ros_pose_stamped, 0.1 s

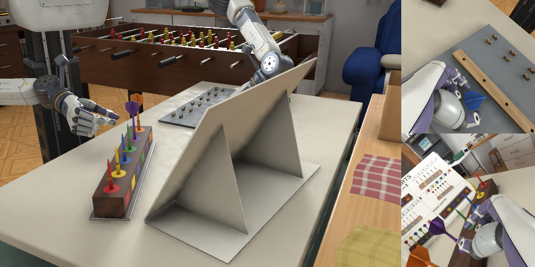R 446 -47 106, 62 73 -27, 76 -65 0, 7, tips 15 31 124, 15 63 126, 7 43 74, -10 40 66, -22 39 59. L 443 362 32, -63 32 -71, 8 93 35, 27, tips 15 -18 124, 15 -76 126, 6 -44 74, -10 -40 66, -21 -39 59. Base. Camera 1279 -425 448, -72 57 -40, 62 78 0
right_pose: {position: {x: 0.4459, y: -0.0471, z: 0.1057}, orientation: {x: -0.723, y: -0.336, z: -0.548, w: 0.253}}
right_gripper: {position: 0.0073}
right_thumb: {thumb_x: 0.0155, thumb_y: 0.0307, thumb_z: 0.1243}
right_index: {index_x: 0.0154, index_y: 0.0630, index_z: 0.1257}
right_middle: {middle_x: 0.0065, middle_y: 0.0430, middle_z: 0.0739}
right_ring: {ring_x: -0.0102, ring_y: 0.0399, ring_z: 0.0657}
right_little: {little_x: -0.0217, little_y: 0.0395, little_z: 0.0594}
left_pose: {position: {x: 0.4431, y: 0.3617, z: 0.0318}, orientation: {x: 0.024, y: -0.924, z: -0.183, w: 0.336}}
left_gripper: {position: 0.0272}
left_thumb: {thumb_x: 0.0152, thumb_y: -0.0176, thumb_z: 0.1242}
left_index: {index_x: 0.0150, index_y: -0.0761, index_z: 0.1256}
left_middle: {middle_x: 0.0064, middle_y: -0.0436, middle_z: 0.0739}
left_ring: {ring_x: -0.0099, ring_y: -0.0400, ring_z: 0.0658}
left_little: {little_x: -0.0209, little_y: -0.0390, little_z: 0.0595}
base: {forward: 0.0000, left: 0.0000, turn_left: 0.000}

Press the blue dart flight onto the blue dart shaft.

right_pose: {position: {x: 0.4460, y: -0.0471, z: 0.1058}, orientation: {x: -0.723, y: -0.336, z: -0.548, w: 0.253}}
right_gripper: {position: 0.0078}
right_thumb: {thumb_x: 0.0155, thumb_y: 0.0308, thumb_z: 0.1243}
right_index: {index_x: 0.0158, index_y: 0.0627, index_z: 0.1258}
right_middle: {middle_x: 0.0065, middle_y: 0.0431, middle_z: 0.0740}
right_ring: {ring_x: -0.0102, ring_y: 0.0399, ring_z: 0.0655}
right_little: {little_x: -0.0215, little_y: 0.0392, little_z: 0.0595}
left_pose: {position: {x: 0.4412, y: 0.3627, z: 0.0300}, orientation: {x: 0.024, y: -0.924, z: -0.184, w: 0.335}}
left_gripper: {position: 0.0276}
left_thumb: {thumb_x: 0.0149, thumb_y: -0.0172, thumb_z: 0.1244}
left_index: {index_x: 0.0153, index_y: -0.0769, index_z: 0.1254}
left_middle: {middle_x: 0.0064, middle_y: -0.0434, middle_z: 0.0734}
left_ring: {ring_x: -0.0100, ring_y: -0.0399, ring_z: 0.0658}
left_little: {little_x: -0.0215, little_y: -0.0391, little_z: 0.0593}
